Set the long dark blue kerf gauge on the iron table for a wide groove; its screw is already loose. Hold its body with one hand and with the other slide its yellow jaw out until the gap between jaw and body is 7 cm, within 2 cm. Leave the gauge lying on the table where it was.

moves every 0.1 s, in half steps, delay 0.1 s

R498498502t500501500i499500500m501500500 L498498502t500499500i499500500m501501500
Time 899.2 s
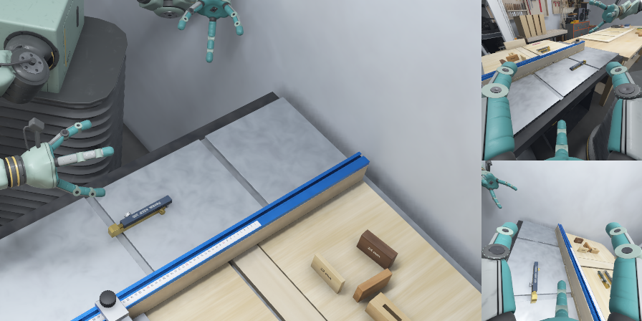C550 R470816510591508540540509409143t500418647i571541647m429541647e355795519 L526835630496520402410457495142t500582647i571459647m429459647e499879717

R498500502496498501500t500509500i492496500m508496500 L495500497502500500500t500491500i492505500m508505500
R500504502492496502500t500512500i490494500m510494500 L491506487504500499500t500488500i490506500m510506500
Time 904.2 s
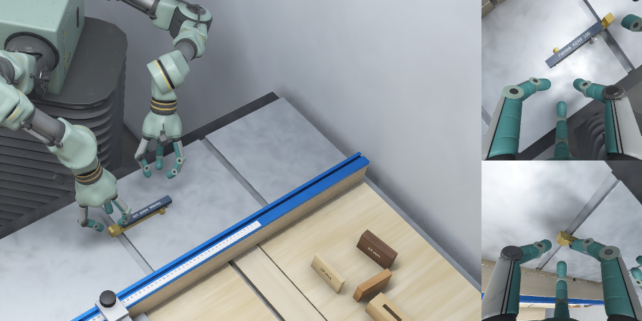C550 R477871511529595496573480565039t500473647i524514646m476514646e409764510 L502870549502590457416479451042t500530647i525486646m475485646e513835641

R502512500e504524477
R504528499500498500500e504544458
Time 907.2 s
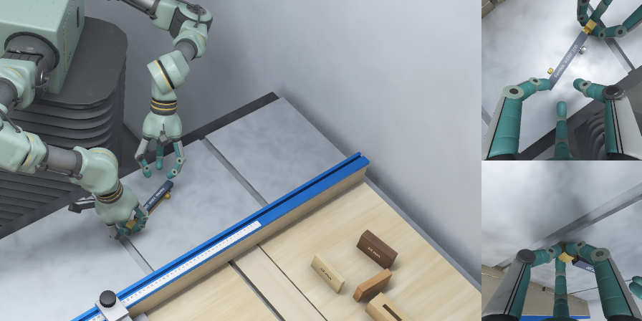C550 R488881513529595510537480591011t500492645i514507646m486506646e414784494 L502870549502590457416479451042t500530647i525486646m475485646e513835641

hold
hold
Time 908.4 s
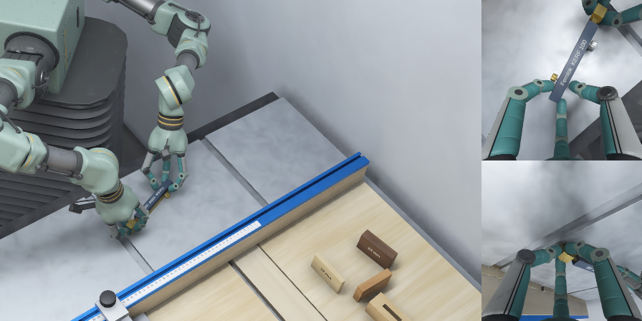C550 R488881514529595510536479591011t500491645i514506646m486506646e414784494 L505880547499590457411480460026t500520647i519489646m481489646e512840641

Rt500507497m516497493 Lt500495500i501500500m504502500
Lt500497500i501500500m499500500
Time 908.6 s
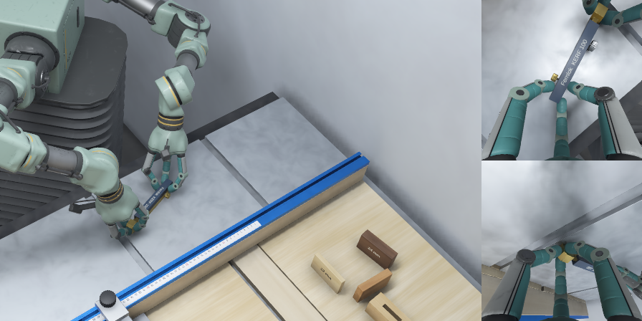C550 R488881514529595510536479591011t500491645i514506646m486506646e414784494 L505880547499590457411480460024t500518647i518489647m482490647e512840641

Lt500497498i493504497m505502497
Lt500494496i487507494m510505495
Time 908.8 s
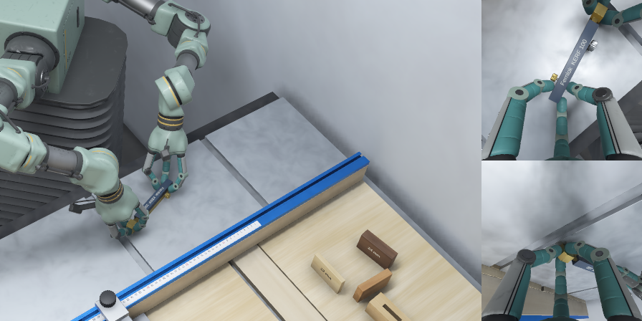C550 R488881514529595510536479591011t500491645i514506646m486506646e414784494 L505880547499590457411480460023t500517647i519489647m483490647e512840641

Lt500495497i489506495m509505496
Lt500494498i488506495
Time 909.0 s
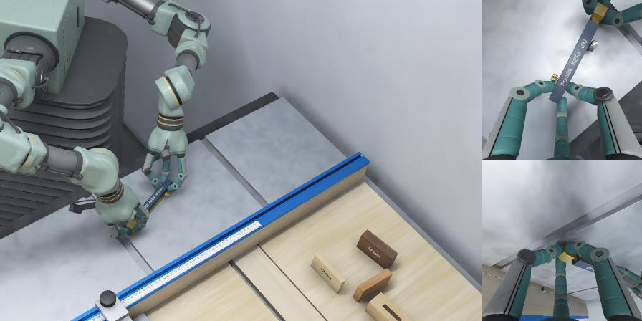C550 R488881514529595510536479591011t500492645i514506646m486506646e414784494 L505880547499590457411480460019t500516645i517490646m485493645e512840641

Lt500495498i488507495m507501498
Lm507499498
Li488508494
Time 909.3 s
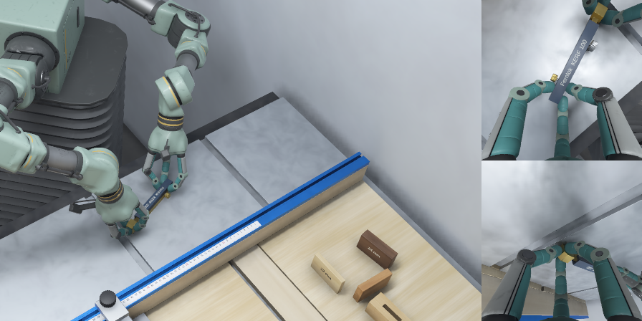C550 R488881514529595510536479591010t500492645i514506646m486506646e414784494 L505880547499590457411480460018t500515645i517489647m486494645e512840641

R498498498
R495498495
R487498484 Lt500494497i487509493m508499497
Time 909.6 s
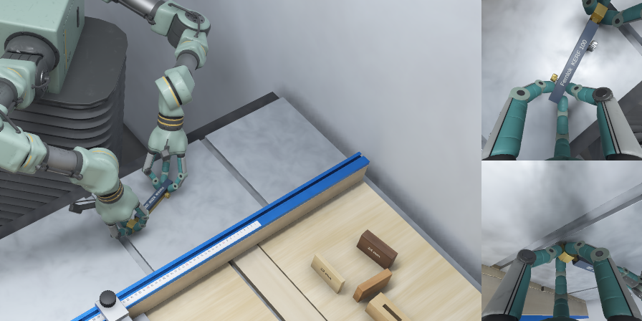C550 R488881513529595510536479591010t500492645i514506646m486506646e414784494 L505880547499590457411480460018t500515645i517490647m486494645e512840641

R480496473t500506497m517496492
R475496464 Lm509498497
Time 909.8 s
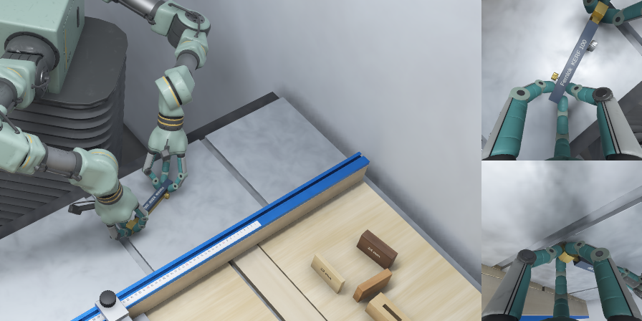C550 R487881512529595510536479591010t500492645i514507646m486506646e413784494 L505880547499590457411480460017t500515645i517490646m486494645e512840641

R472496461 Li486510492
R474496460
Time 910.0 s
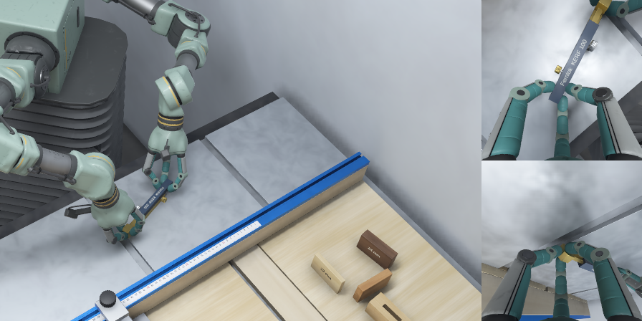C550 R485881508529595510536479591010t500492645i514507646m486506646e409784495 L505880547499590457411480460017t500514645i518490647m487494645e512840641

R477496464 Lm509498497
R478498470t500504497i485493492m514492492 Lt500494497
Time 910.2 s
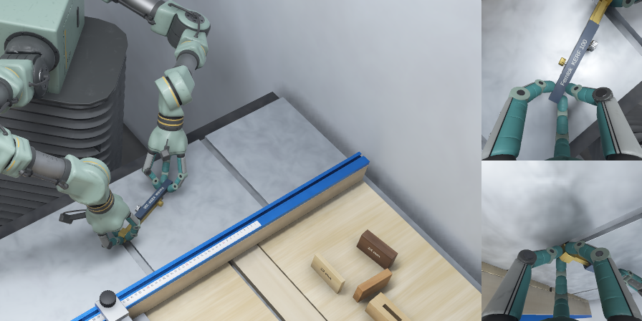C550 R483880506529595510536479591009t500495644i514506646m486507646e408784495 L505880547499590457411480460017t500514645i518490646m487494645e512840641

R484498479t500504498i487496494m512492493
R490498490
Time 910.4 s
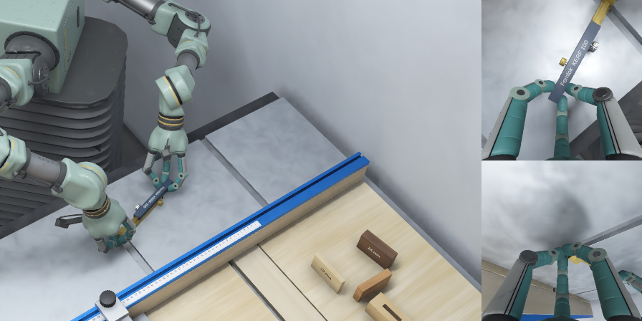C550 R482880503529595510536479591000t500497643i510503643m493506644e406785495 L506880547499590457411480460017t500514645i518490646m487493645e512840641

R495496497t500495504i502503503m497500503 Lm510498496
Rt500498504i500502503m499499503 Lt501494497i485510491
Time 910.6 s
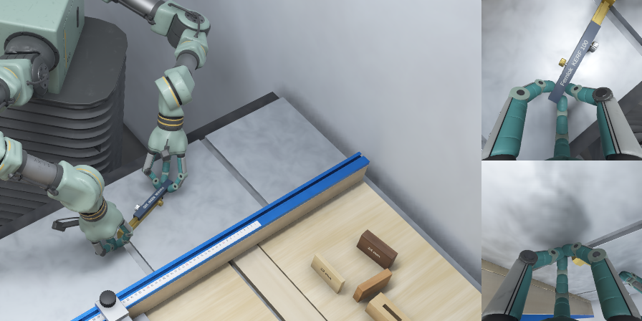C550 R481881501529595510536479591000t500497643i509503644m493505644e405785495 L505880547499590457411480460017t500514645i518490646m487493645e512840641

Ri498501502m501499502 Lt501494497i484511491
Rt500502501i496499500m504498500 Lt501494497
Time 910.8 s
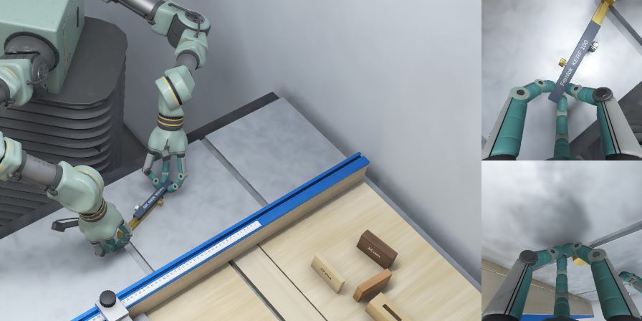C550 R480881501529595510536479591004t500494646i511505646m490505646e405785495 L505880547499590457411480460016t500514645i518490646m488493644e512840641

Ri495498500m505497500
Ri495497500m505497500
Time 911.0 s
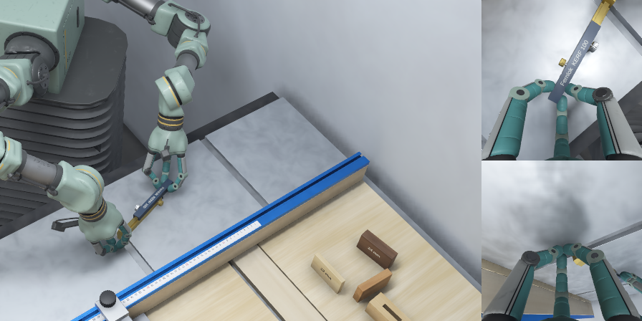C550 R480881501529595510536479591002t500494647i509505647m491505648e405784495 L505880547499590457411480460016t500514645i518490646m488493644e512840641

Rt500503499i497498499m504498498
Rt500505498i495497497m506497496
